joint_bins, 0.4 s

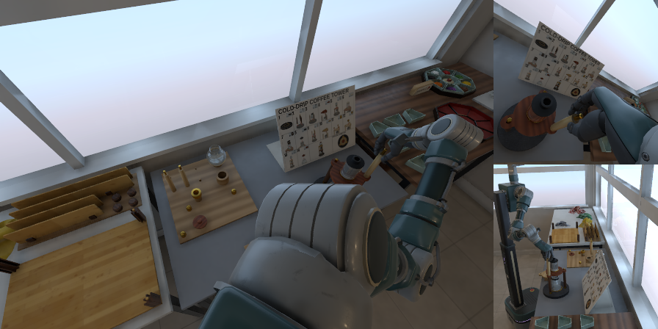R joints -36 20 106 89 54 -84 -35, -85 -678 298, 0 0 -100, 57 -82 0, 12, tips 15 33 124, 25 59 126, 6 61 125, -10 43 56, -22 42 51. Torso joints 850. Base. Head -61 53. Camera 83 -71 844, 29 -53 -80, -88 -48 0

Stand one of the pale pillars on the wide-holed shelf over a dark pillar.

128 128 128 129 128 128 128 62 128 117 129 129 138 129 128 137 129 128 128 128 128 128 128 128 128 128 128 128 128
